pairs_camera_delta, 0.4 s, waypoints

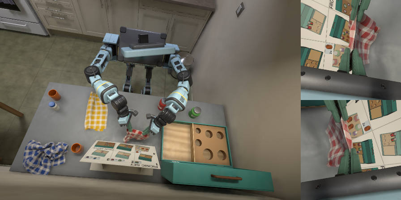R -127 189 938, 25 84 48, -14 53 -84, 3. L -38 211 942, -67 57 47, 14 -52 84, 7. Base. Camera 1111, 13 -43 -90

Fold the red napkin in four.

R: position x=+1 y=+37 z=-16 rotation rx=-2.4 ry=-3.7 rz=-7.1 grip=+2 | L: position x=+5 y=+29 z=-12 rotation rx=-2.5 ry=-4.1 rz=-7.7 grip=-1 | base forward=+0 left=+0 turn_left=+0.0
